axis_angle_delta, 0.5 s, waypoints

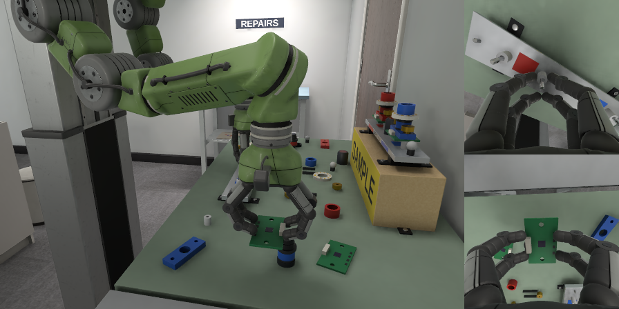R 421 -288 82, 1 0 -100, -100 1 -1, 38, tips 18 -29 132, 18 24 129, -18 29 131, -18 -29 131. L 303 140 48, 0 -1 -100, 49 -87 1, 15, tips 18 16 146, 18 -15 146, -18 -8 144, -18 8 144. Base. Camera 463 -732 366, -21 92 -33, 98 22 -2

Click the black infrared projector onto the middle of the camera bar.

right position: 0.0 0.0 0.0; gripper: 3.7; thumb: 0.0 0.1 0.0; index: 0.0 0.0 0.0; middle: 0.0 -0.5 -0.2; ring: 0.0 0.4 -0.1
left position: 1.2 0.6 3.9; rotation: 0.00 0.01 1.00 5.4; gripper: 3.5; thumb: 0.0 1.1 0.0; index: 0.0 -1.3 0.0; middle: 0.0 -1.9 0.3; ring: 0.0 1.8 0.3
base: 0.0 0.0 0.0
